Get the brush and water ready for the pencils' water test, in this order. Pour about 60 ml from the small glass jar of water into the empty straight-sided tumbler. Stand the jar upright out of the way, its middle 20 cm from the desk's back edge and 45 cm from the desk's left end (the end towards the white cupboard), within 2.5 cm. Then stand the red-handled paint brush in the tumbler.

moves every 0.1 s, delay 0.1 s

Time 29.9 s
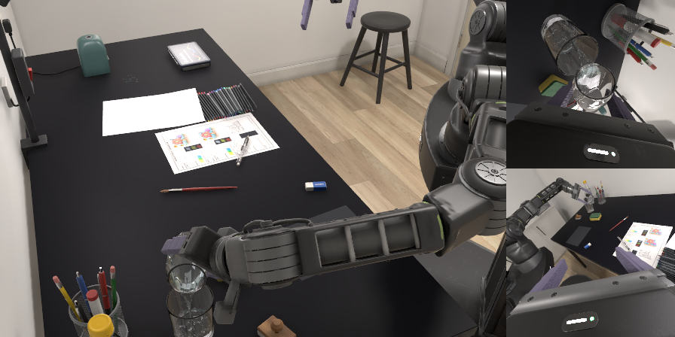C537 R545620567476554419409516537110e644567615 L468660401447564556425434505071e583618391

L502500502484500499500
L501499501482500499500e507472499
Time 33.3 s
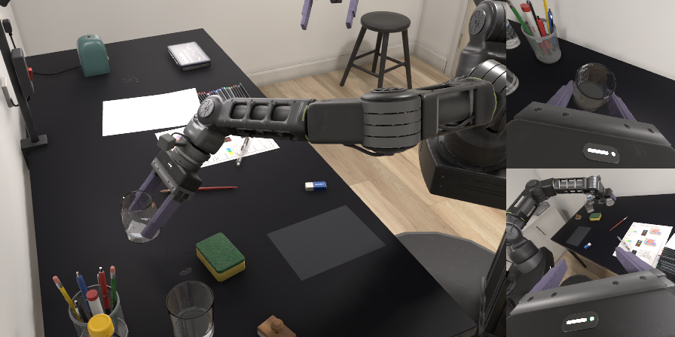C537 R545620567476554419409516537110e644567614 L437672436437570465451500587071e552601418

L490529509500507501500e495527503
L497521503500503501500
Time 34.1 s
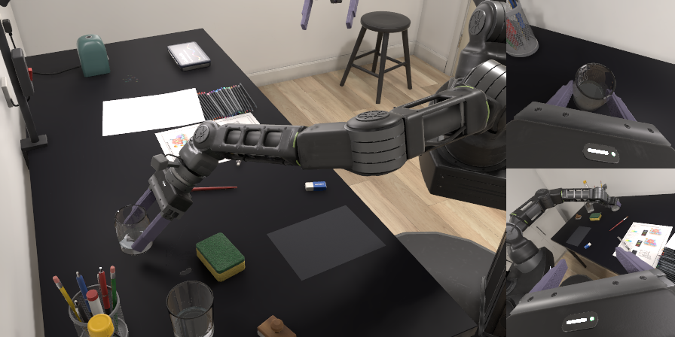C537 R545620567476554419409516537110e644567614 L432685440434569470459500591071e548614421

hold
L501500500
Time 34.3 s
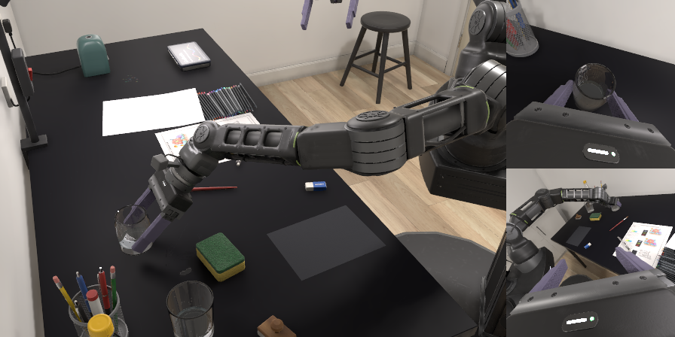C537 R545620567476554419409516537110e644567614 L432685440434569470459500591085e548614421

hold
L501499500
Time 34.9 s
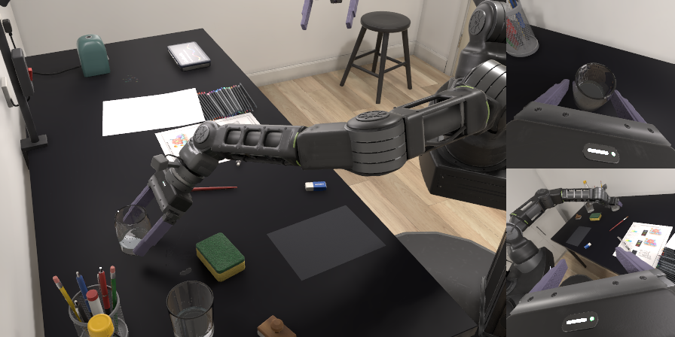C537 R545620567476554419409516537110e644567614 L432685440434569470459500591096e548614421

L509489503
L516481507
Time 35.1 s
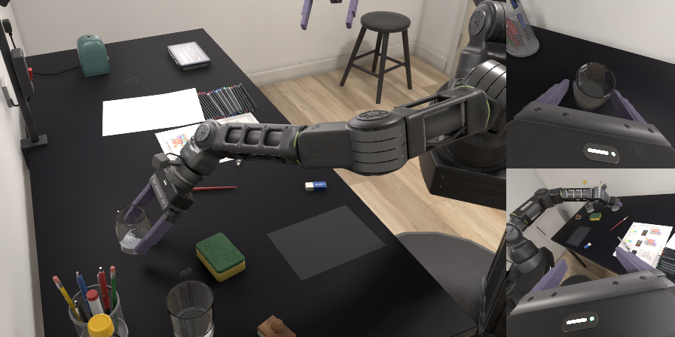C537 R545620567476554419409516537110e644567614 L433684440434569470459500591096e549613420

L523475512
L529472519500503500500
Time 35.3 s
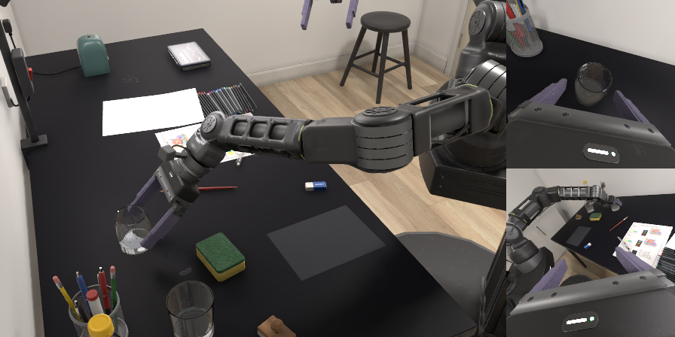C537 R545620567476554419409516537110e644567614 L437679442434569470459500591109e550610418

L534474527500507501460
L535483534500509501460e512480490
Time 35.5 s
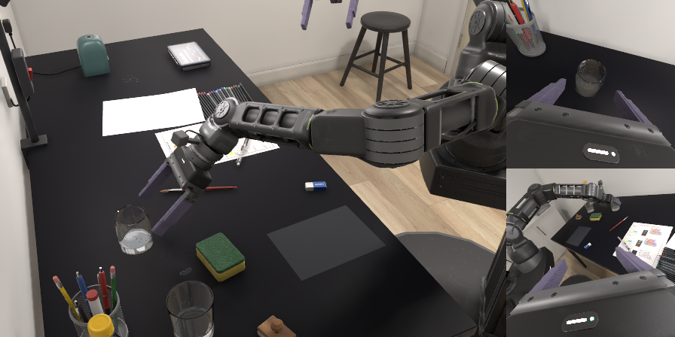C537 R545620567476554419409516537110e644567614 L446672449432568474464500593110e555603413

L534492539500510501460e507487495
L533500542499510501460e503494498
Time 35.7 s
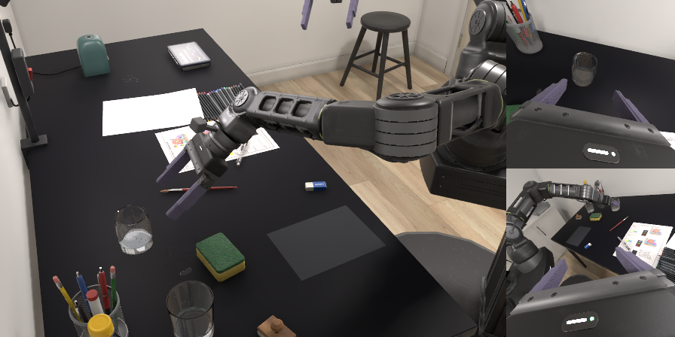C537 R545620567476554419409516537110e644567614 L452670455430568478469500595099e556601412

L532504543499510502460e500500500
L532507543500511502460e498502502
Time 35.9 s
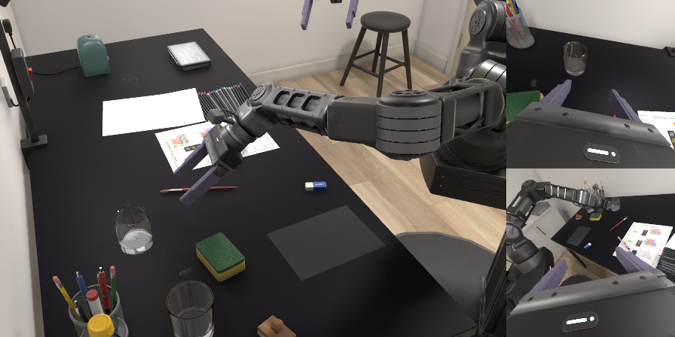C537 R545620567476554419409516537110e644567615 L459671465427567483477500597081e557599412

L531510542500511501460
L527511537500509501468
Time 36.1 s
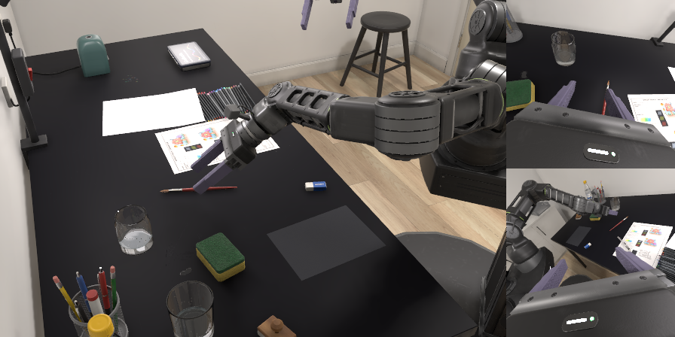C537 R545620567476554419409516537110e644567614 L467673476425565490487500599059e556600413

L523512531500506501500
L516510521500503500500
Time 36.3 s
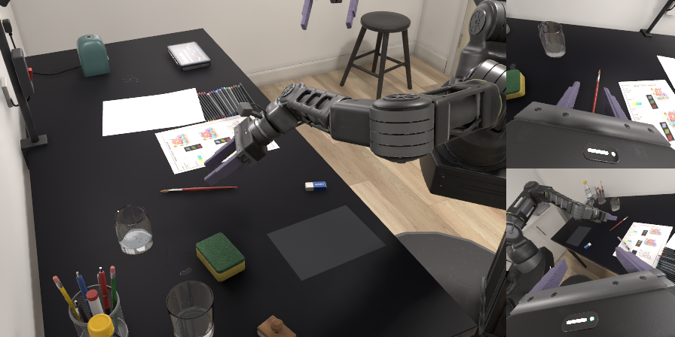C537 R545620567476554419409516537110e644567614 L471675482424565493491500600045e555602413

L510506512
L505502505
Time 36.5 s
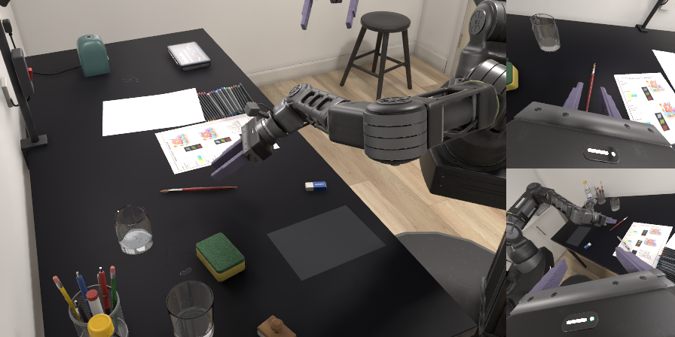C537 R545620567476554419409516537110e644567614 L474677486424565495493500600036e553604415

L502500501
hold
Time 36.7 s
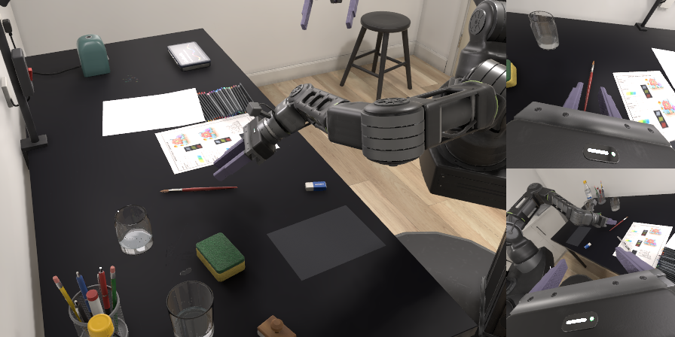C537 R545620567476554419409516537110e644567614 L475678487424565495493500600036e553605415

hold
L499503500500500500486
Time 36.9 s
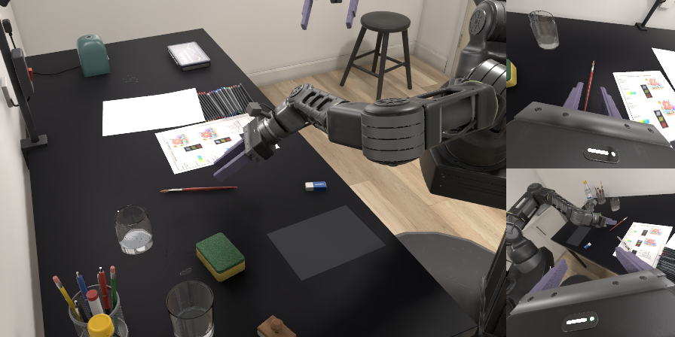C537 R545620567476554419409516537110e644567614 L475678487424565495493500600036e553605415

L497507500
L495512500
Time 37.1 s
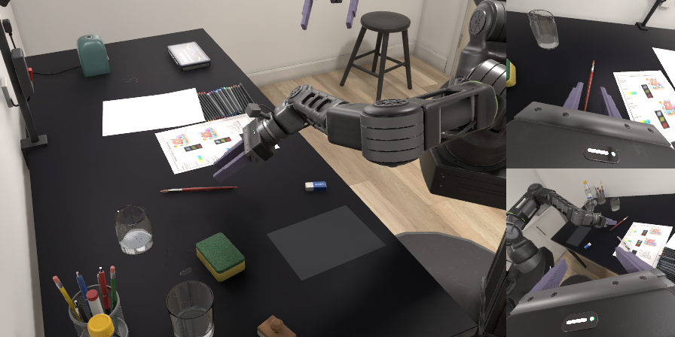C537 R545620567476554419409516537110e644567614 L474680487424565495493500600034e552606416

L494516499
L495515499e497508503
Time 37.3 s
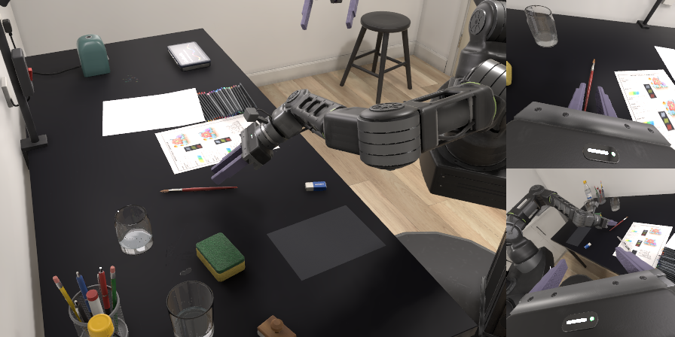C537 R545620567476554419409516537110e644567614 L473683487424565495493500600022e551609416

L497513499e497506504
L498509499
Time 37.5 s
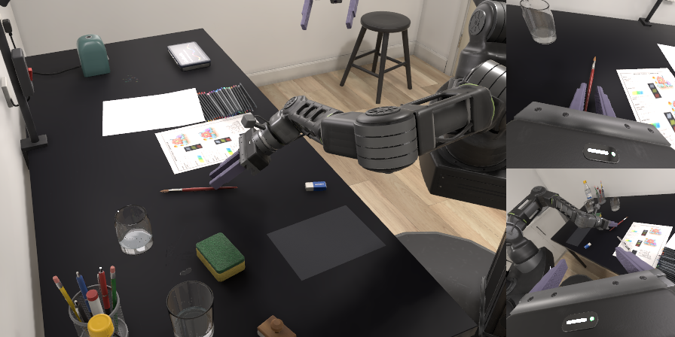C537 R545620567476554419409516537110e644567614 L472687487424565494493500600022e551610417

L499506500
L500504500
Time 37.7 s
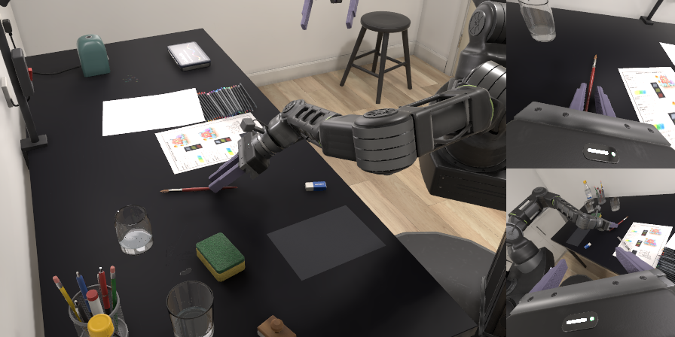C537 R545620567476554419409516537110e644567614 L471688487424565494493500600022e551611417

L500502500
hold
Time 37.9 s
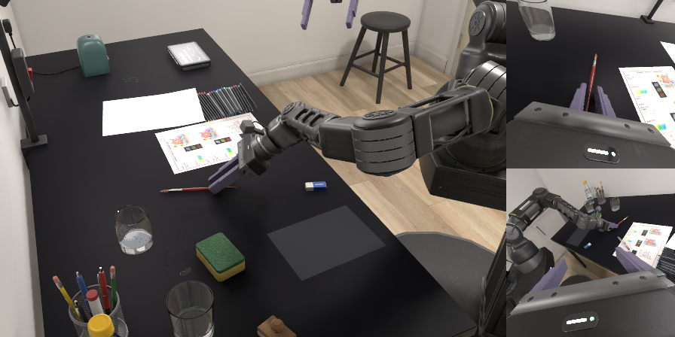C537 R545620567476554419409516537110e644567614 L471689487424565495493500600022e550612417

L501500500
L501500500500500500478
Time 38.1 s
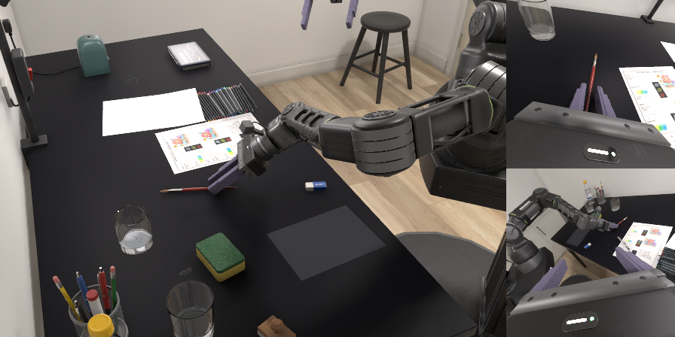C537 R545620567476554419409516537110e644567614 L471689487424565495493500600022e550612417

hold
hold
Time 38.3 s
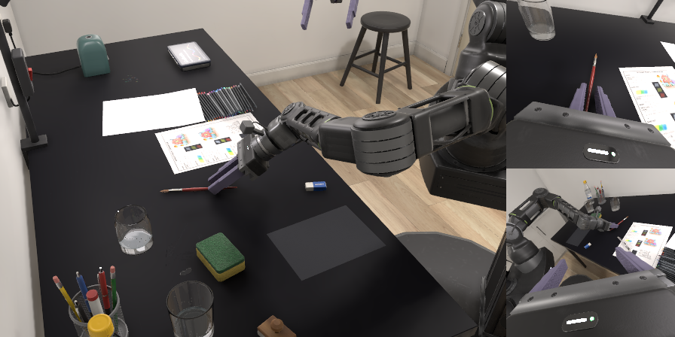C537 R545620567476554419409516537110e644567614 L471689487424565495493500600020e550612418

hold
hold
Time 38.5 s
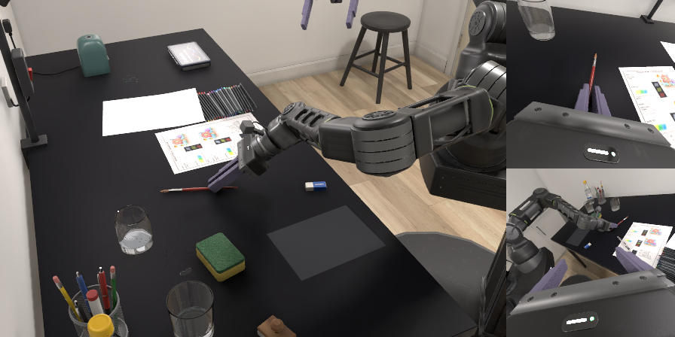C537 R545620567476554419409516537110e644567614 L471689487424565495493500600006e550612418

hold
hold
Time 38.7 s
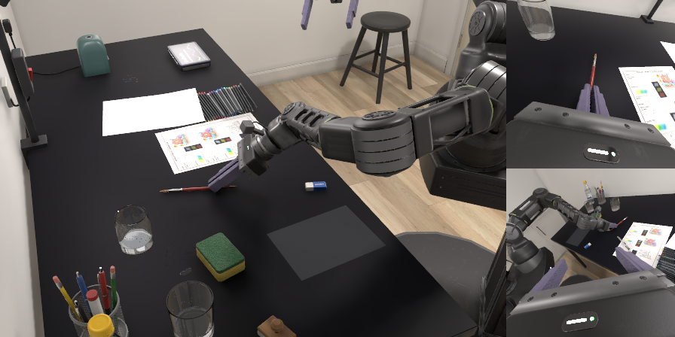C537 R545620567476554419409516537110e644567614 L471689487424565495493500600006e550612418

hold
L501497499
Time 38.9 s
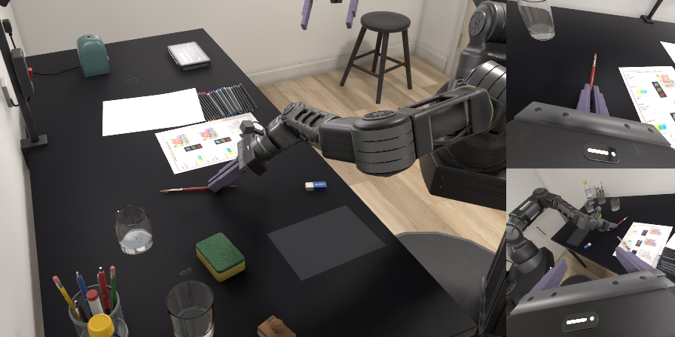C537 R545620567476554419409516537110e644567614 L471689487424565495493500600006e550612418

L501492498
L501480496
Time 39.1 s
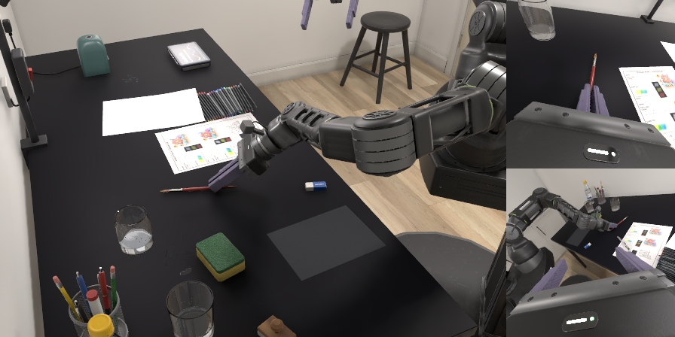C537 R545620567476554419409516537110e644567614 L471688487424565495493500600006e551612417

L502469492499501500500
L503461485495503497500
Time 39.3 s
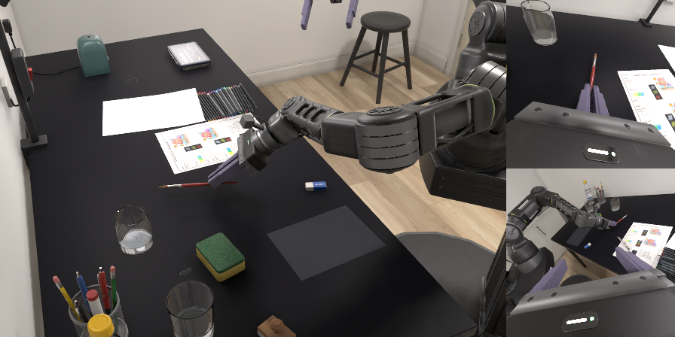C537 R545620567476554419409516537110e644567614 L471683485424565495493500600006e551609416

L504457478492505494500e518453492
L506462473489506492500
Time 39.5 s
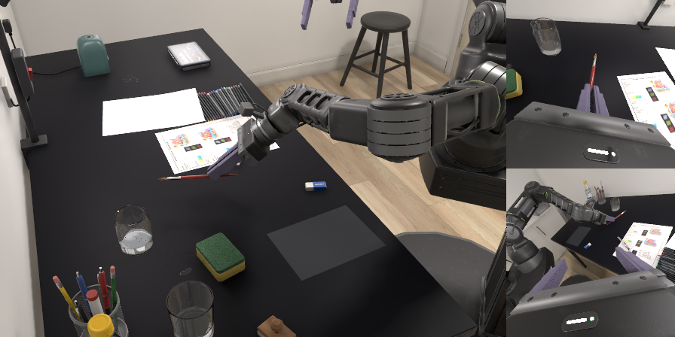C537 R545620567476554419409516537110e644567614 L472674482426567494496505600006e554602414

L506470471487507491500
L506476470486508491500
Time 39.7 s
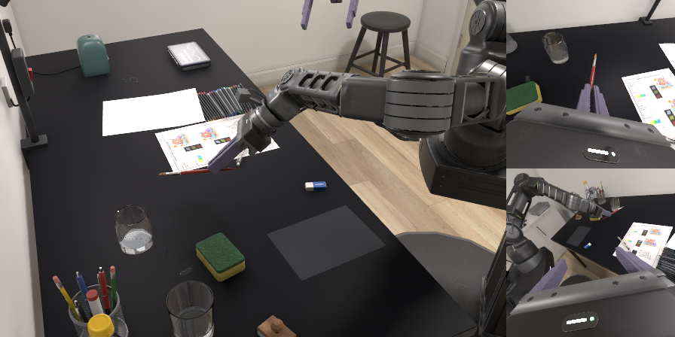C537 R545620567476554419409516537110e644567614 L474665474431572490504517598006e562587412

L507477469486508491500
L507477468486508491500
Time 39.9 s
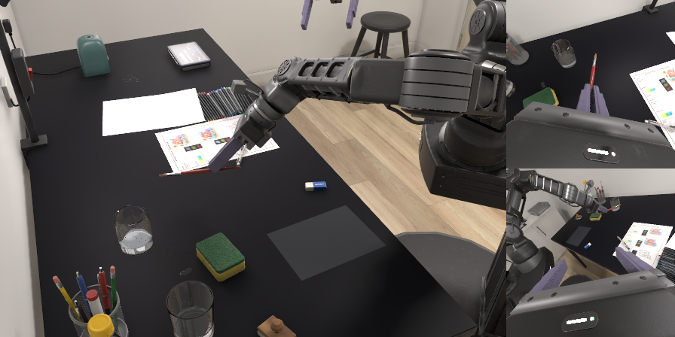C537 R545620567476554419409516537110e644567614 L475660467436575487512527596006e566580412

L507478467486508491500
L507479466486507491500
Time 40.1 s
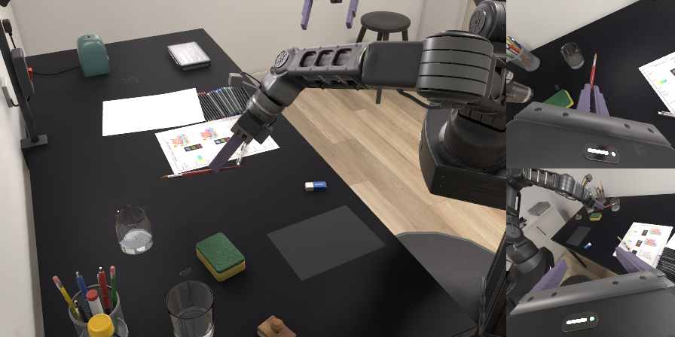C537 R545620567476554419409516537110e644567614 L476655460440578483520536591006e571574412

L508480465486507491500
L507482464486508491500
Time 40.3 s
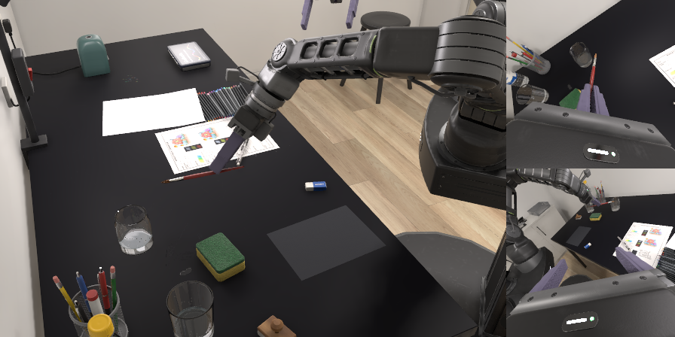C537 R545620567476554419409516537110e644567614 L478651452445580477528543586006e575570413

L507484464485508490500
L508485463485508490500
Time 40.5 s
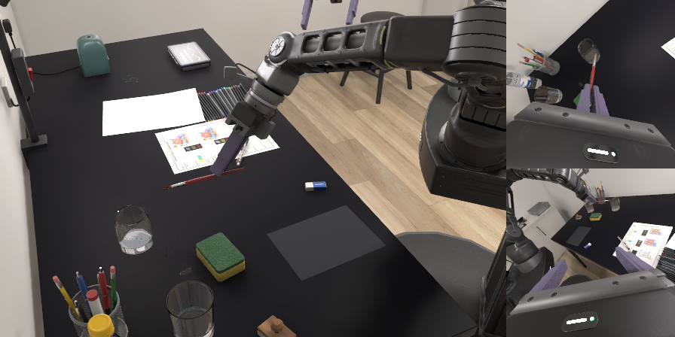C537 R545620567476554419409516537110e644567615 L479647444449581472537550578006e578567413

L508486462486508491500
L508488461486507491500
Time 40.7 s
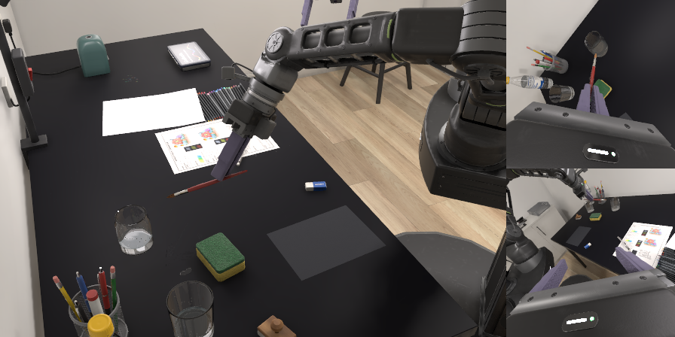C537 R545620567476554419409516537110e644567614 L481645438452582468543554572006e579566413

L508490461486507491500
L508491461486508491500
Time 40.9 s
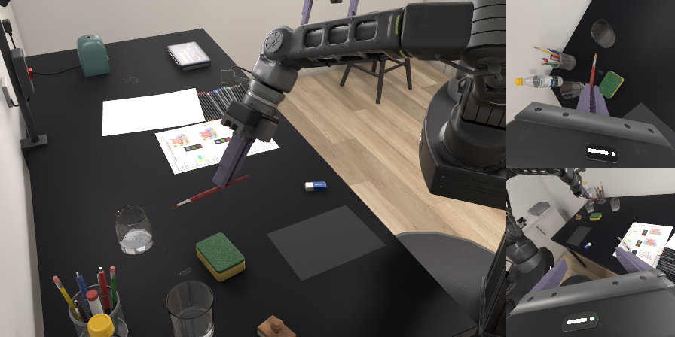C537 R545620567476554419409516537110e644567615 L482643429456581462551558564006e582564413

L508492461486508491500
L507493460486508491500
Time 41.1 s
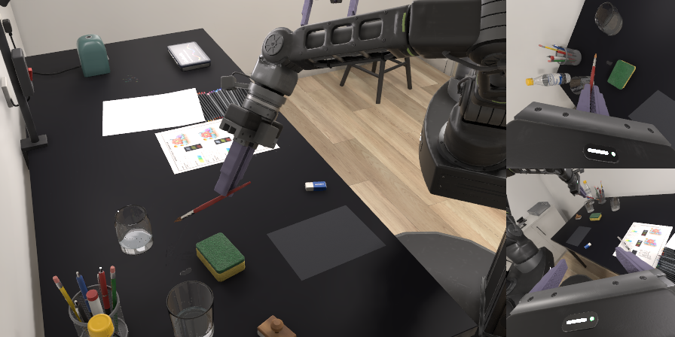C537 R545620567476554419409516537110e644567614 L484641420459580456559560554006e584563414

L507494460486508491500
L508496459486508491500
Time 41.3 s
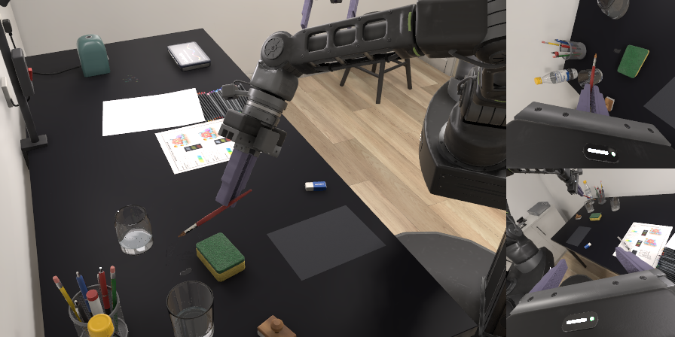C537 R545620567476554419409516537110e644567614 L485640411462578450567561543006e585562414

L509497457486507492500
L508498458489505494500
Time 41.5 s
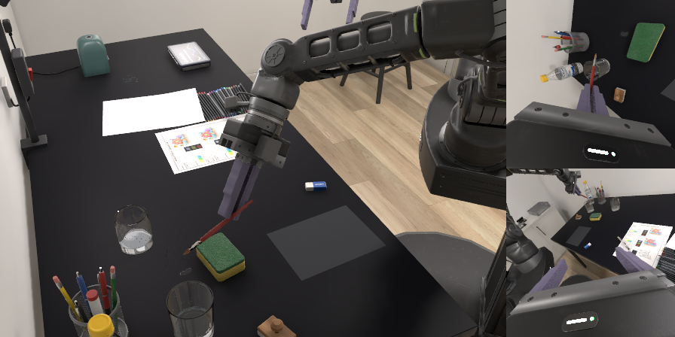C537 R545620567476554419409516537110e644567614 L487639399464574443574560530006e588561413

L507499462492504496500
L506499472496502498500e507496500
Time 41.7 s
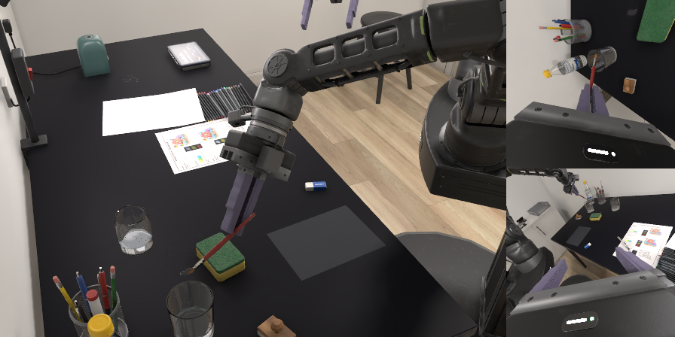C537 R545620567476554419409516537110e644567614 L488639393465572440577559525006e589561413

L504499483499501499500e504497501
L502499492
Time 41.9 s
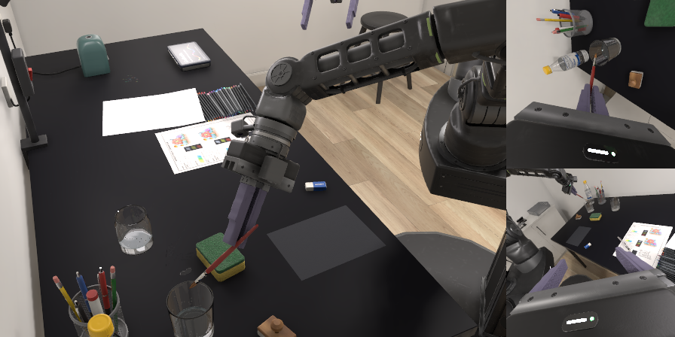C537 R545620567476554419409516537110e644567615 L490639386465571439578558523006e591560413

hold
hold
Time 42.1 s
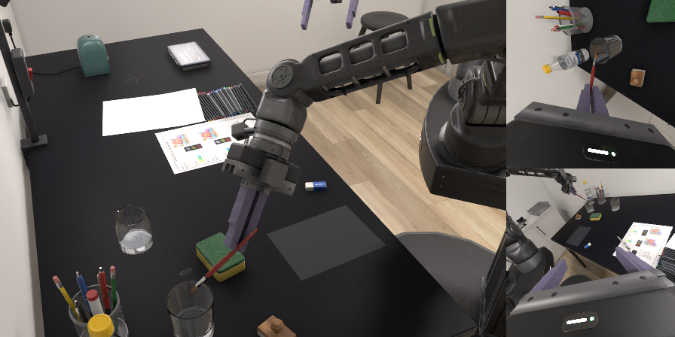C537 R545620567476554419409516537110e644567615 L490639386465571439578558523006e591560413

hold
hold
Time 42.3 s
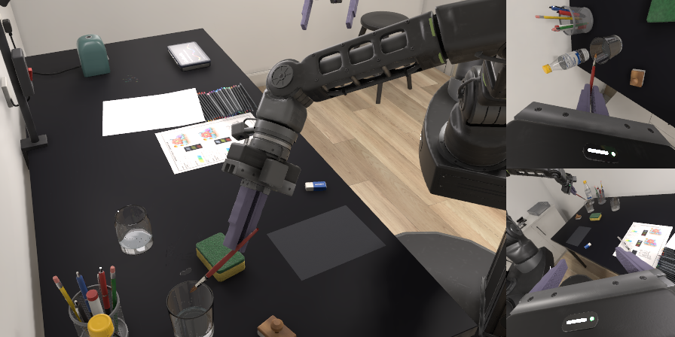C537 R545620567476554419409516537110e644567615 L490639386465571439578558523006e591560413

L500502501
L499506501
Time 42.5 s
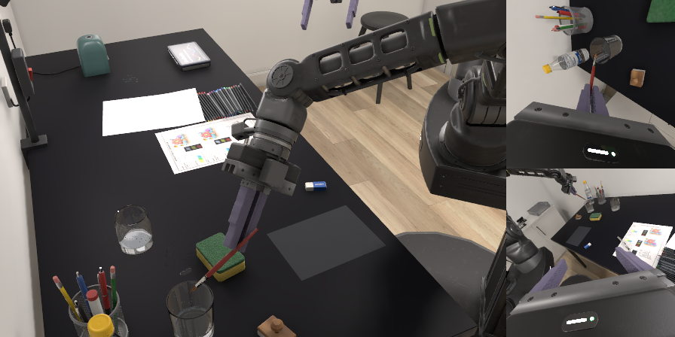C537 R545620567476554419409516537110e644567615 L489640386465571439578558523006e591560413

L497512500
L495519500
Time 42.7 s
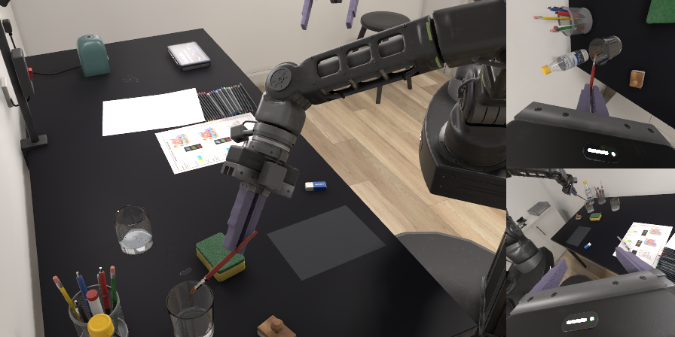C537 R545620567476554419409516537110e644567615 L489642386465571439578558523006e589562411

L492525501
L491528501
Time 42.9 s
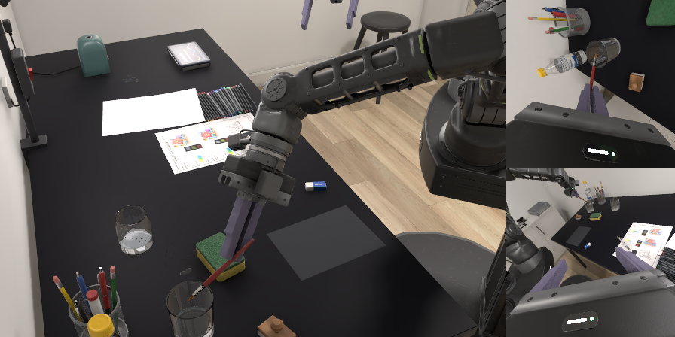C537 R545620567476554419409516537110e644567615 L487648386465571439578558523006e586567409

L491528500
L492525500
